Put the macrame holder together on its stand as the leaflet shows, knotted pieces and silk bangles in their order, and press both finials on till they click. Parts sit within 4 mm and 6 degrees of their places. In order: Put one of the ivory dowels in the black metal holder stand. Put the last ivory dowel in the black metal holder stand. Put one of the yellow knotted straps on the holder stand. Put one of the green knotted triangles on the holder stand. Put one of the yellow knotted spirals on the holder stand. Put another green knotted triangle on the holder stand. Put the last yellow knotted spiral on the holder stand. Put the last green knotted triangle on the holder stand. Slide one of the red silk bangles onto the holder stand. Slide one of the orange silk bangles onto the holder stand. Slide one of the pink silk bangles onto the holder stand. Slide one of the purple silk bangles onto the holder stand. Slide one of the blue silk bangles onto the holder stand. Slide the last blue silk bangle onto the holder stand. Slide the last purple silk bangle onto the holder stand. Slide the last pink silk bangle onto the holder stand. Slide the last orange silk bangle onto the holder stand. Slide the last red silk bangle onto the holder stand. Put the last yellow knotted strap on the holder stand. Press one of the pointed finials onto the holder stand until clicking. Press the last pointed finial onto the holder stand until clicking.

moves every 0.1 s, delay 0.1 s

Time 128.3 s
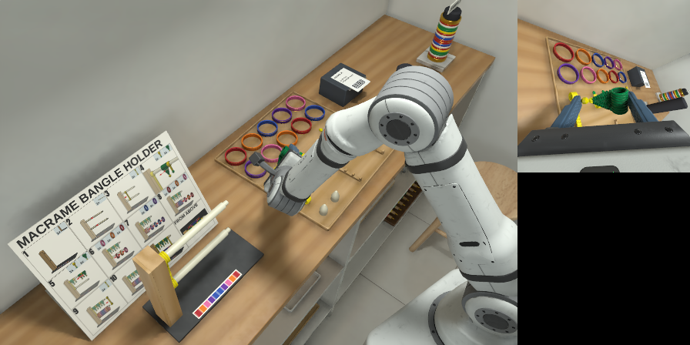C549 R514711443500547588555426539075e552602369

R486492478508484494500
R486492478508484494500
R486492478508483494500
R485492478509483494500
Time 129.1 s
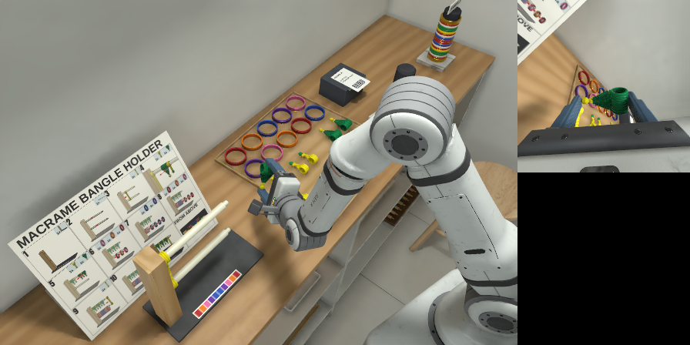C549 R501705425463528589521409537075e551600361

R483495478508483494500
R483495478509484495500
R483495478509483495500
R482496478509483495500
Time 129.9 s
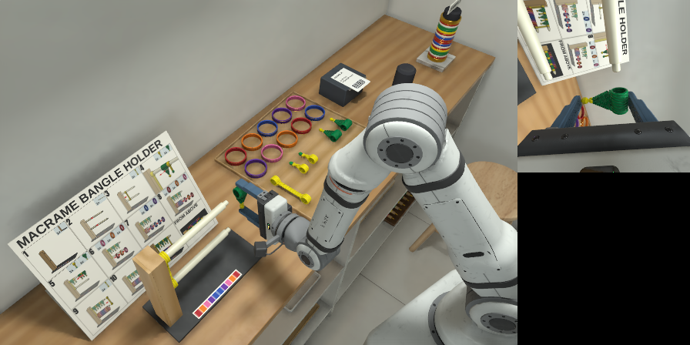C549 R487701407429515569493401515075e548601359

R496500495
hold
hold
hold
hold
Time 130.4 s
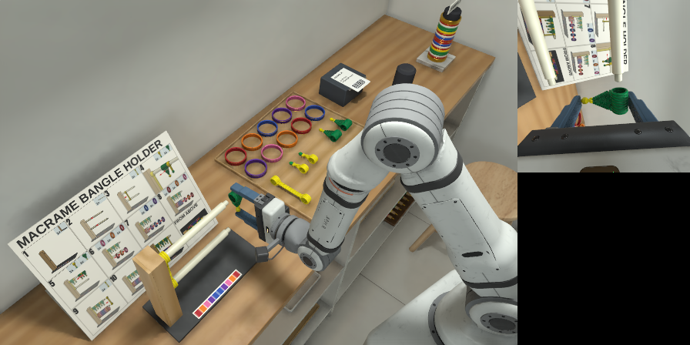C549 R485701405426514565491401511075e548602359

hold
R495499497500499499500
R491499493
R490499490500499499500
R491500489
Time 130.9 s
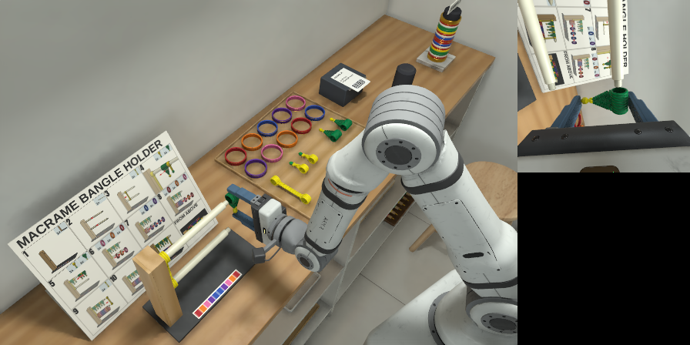C549 R483701403425515565490401511075e547602358

R492500490
R493500492
R496499495
hold
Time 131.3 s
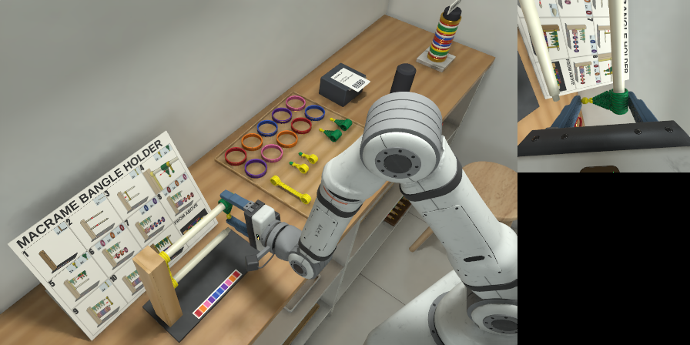C549 R479701399425515564489401511075e546602355

hold
hold
R496500496
R492500490
R486500482
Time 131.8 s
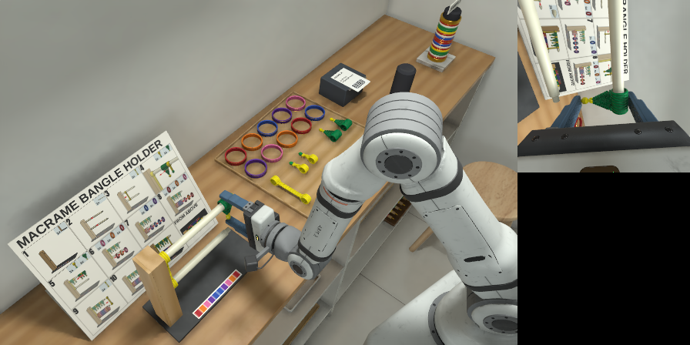C549 R479701399425515564489401511075e546602354

R481500477
R476499471
R473499468
R472499466
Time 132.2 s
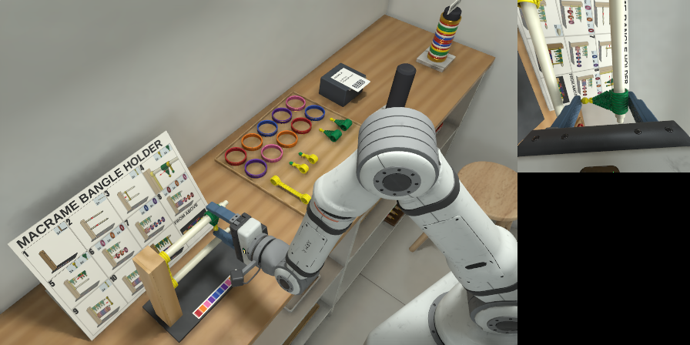C549 R471701389425516564489401511075e543603347

R472499467
R474499469
R477499473
R482499479500500500500
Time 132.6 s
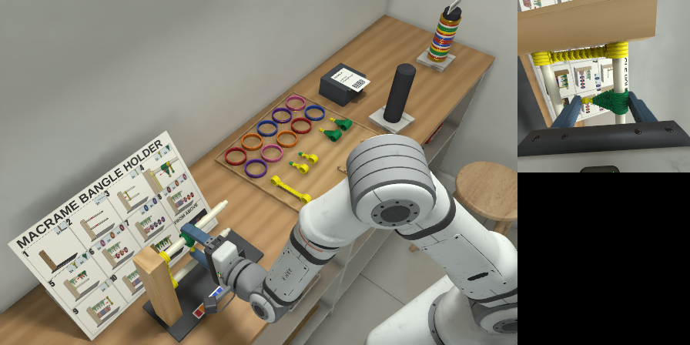C549 R459701376425516564489401511075e539605338

R488500486
R494500492
R497501497
hold
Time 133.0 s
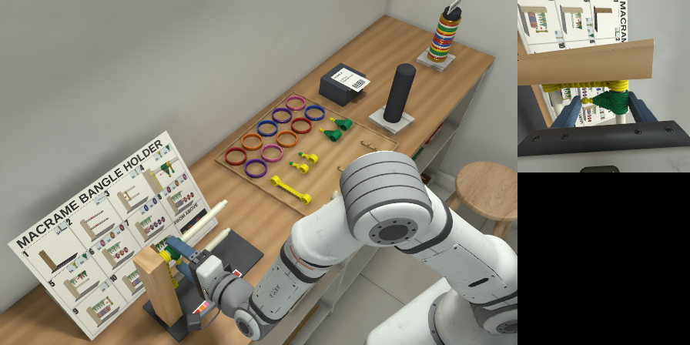C549 R454701369425515565489401511075e537607333

hold
R500501500500500499519
hold
hold
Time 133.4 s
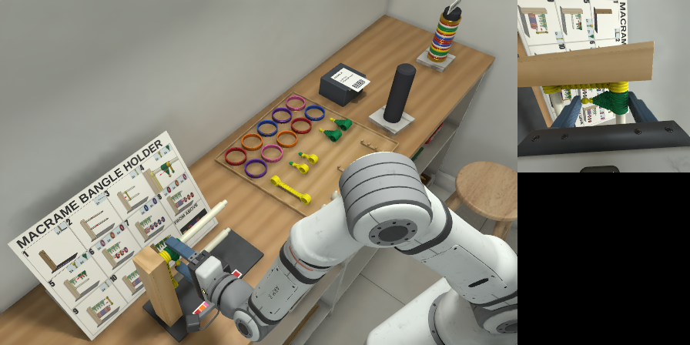C549 R454701369425516565489401511079e537607333

hold
R500499500
hold
hold
R500500500
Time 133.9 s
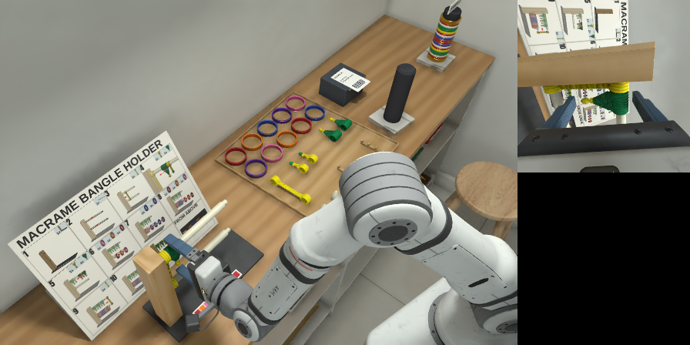C549 R453701369425516565489401511094e537607333

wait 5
R500501500
hold
R500500500
hold
R502499499
R508499494
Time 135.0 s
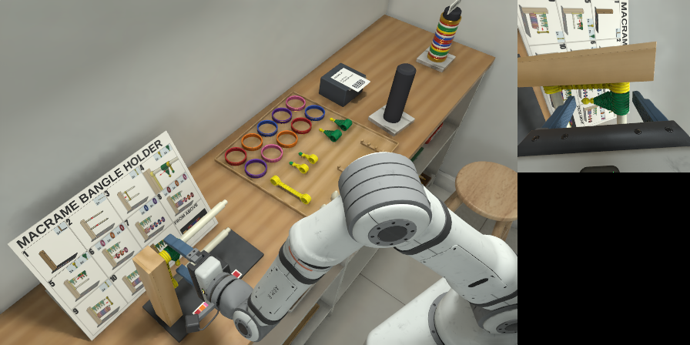C549 R453701369425516565489401511094e537607333

R515499489500501501500
R525498487498504502500
R533499490495508503500
R532499499492512504500
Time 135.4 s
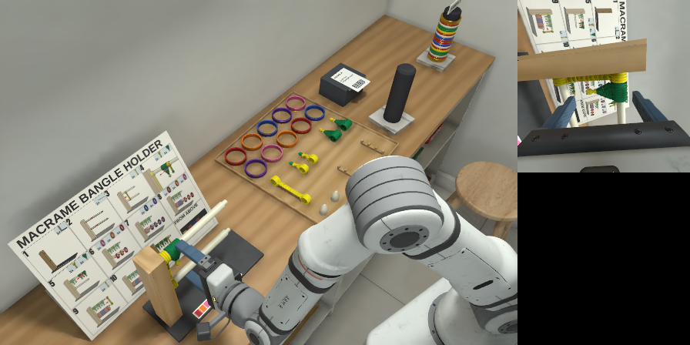C549 R459701365427516566490401513094e539606330

R526500509491515505500
R523502517490516505500
R523503520490516505500
R523503522490516505500
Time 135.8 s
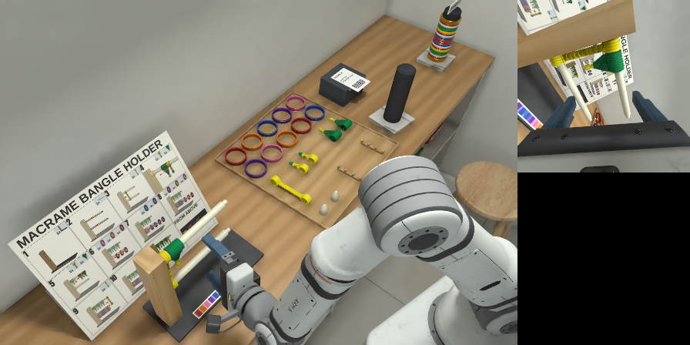C549 R473701368441521578502404528094e542603328

R522504523490517505500
R522505525490517505500
R522505525490516505500
R523505526491516505500
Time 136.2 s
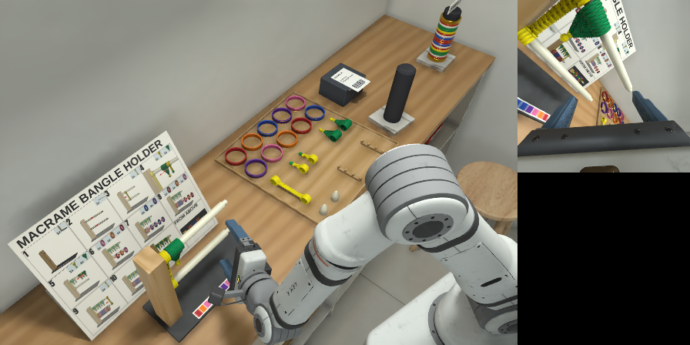C549 R482703378459529586518410539094e544601331

R522505527491517505484
R521506528491517505500
R521506528490516505500
R522506527490516505500
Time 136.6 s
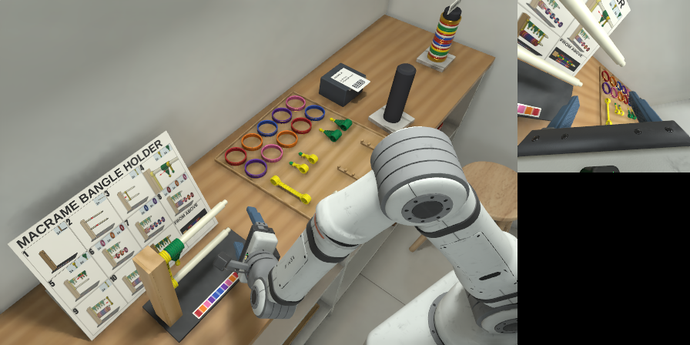C549 R491705390477539589535417544079e546600336

R521507527491517506500
R520508527491517506500
R519508528491516506500
R519507528491516506500
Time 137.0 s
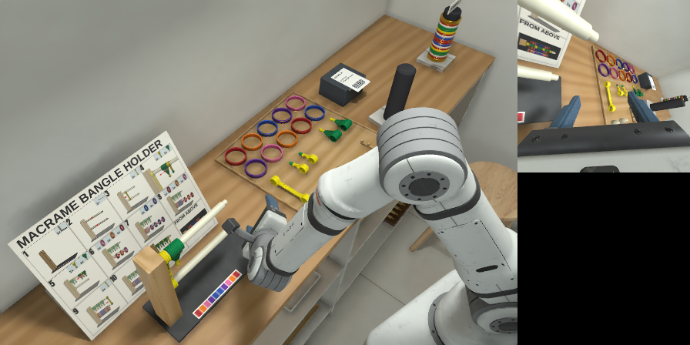C549 R500709401495550587552427545078e548598343

R519508527491516506500
R518508527491516506500
R517508528492516506500
R516509528492516506500
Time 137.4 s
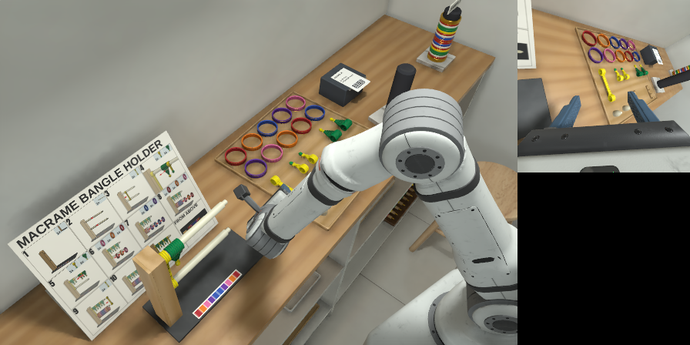C549 R507712411507559580566437540078e551598351

R514509527492516507500
R513509527492516507500
R513509527492517507500
R512510527492516507500
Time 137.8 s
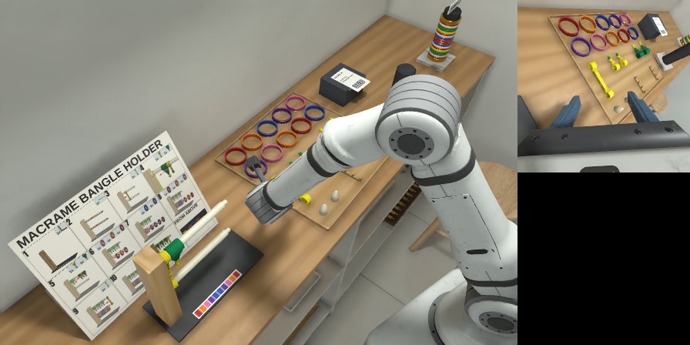C549 R514716424520571568582450528078e552599360

R511510526492516508500
R510510526492516508500
R509510526493516508500
R509511526493516508500
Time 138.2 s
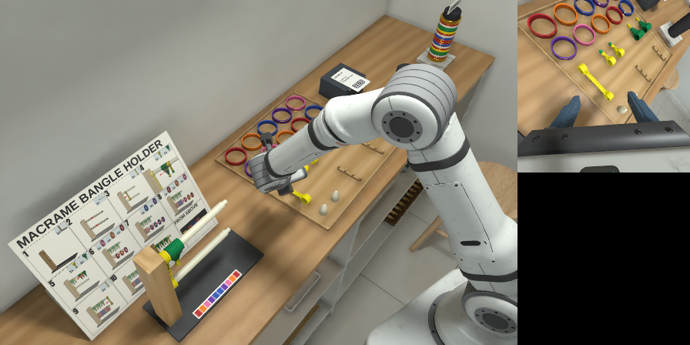C549 R518720436526581553592463512078e554601370

R509511526493516508500
R508511526493516508500
R507512525493516509500
R507512524493516509500
